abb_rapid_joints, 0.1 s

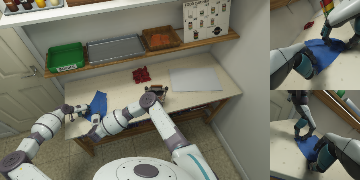R joints 91 0 -118 90 21 -87 120, 663 202 832, 32 -5 -94, 94 -13 33, 51, tips 21 22 153, 30 94 154, 6 94 154. L joints 83 51 -93 75 111 -37 -50, 764 298 817, 1 -1 -100, -55 83 -1, 12, tips 23 -47 148, 30 -75 151, 6 -84 152. Torso joints 531. Base. Camera 49 21 2036, 56 -14 -81, -27 -96 -2
T_ROB_R: MoveAbsJ [91.1,0.5,-117.6,90.4,20.8,-86.8,120.1], vmax, fine, tool0;
T_ROB_R: g_MoveTo 51.3;
T_ROB_R: Set_thumb [21.2,22.5,153.3];
T_ROB_R: Set_index [30.1,94.3,154.4];
T_ROB_R: Set_middle [5.8,94.2,154.4];
T_ROB_L: MoveAbsJ [82.7,50.5,-92.9,74.9,111.4,-37.2,-49.6], vmax, fine, tool0;
T_ROB_L: g_MoveTo 12.4;
T_ROB_L: Set_thumb [22.9,-46.9,148.3];
T_ROB_L: Set_index [30.0,-75.2,151.4];
T_ROB_L: Set_middle [5.5,-84.2,151.9];
Set_torso [531.2];
Set_base [0.0,0.0,0.0];

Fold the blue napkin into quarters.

T_ROB_R: MoveAbsJ [90.9,0.3,-117.9,90.0,20.4,-86.9,120.3], vmax, fine, tool0;
T_ROB_R: g_MoveTo 55.5;
T_ROB_R: Set_thumb [22.1,18.2,154.0];
T_ROB_R: Set_middle [5.8,94.4,154.3];
T_ROB_L: MoveAbsJ [82.5,50.5,-92.6,74.7,111.6,-37.1,-49.9], vmax, fine, tool0;
T_ROB_L: g_MoveTo 3.3;
T_ROB_L: Set_thumb [23.4,-51.5,147.9];
T_ROB_L: Set_index [29.5,-71.0,150.7];
T_ROB_L: Set_middle [6.5,-78.9,152.5];
Set_base [0.1,-0.1,0.0];
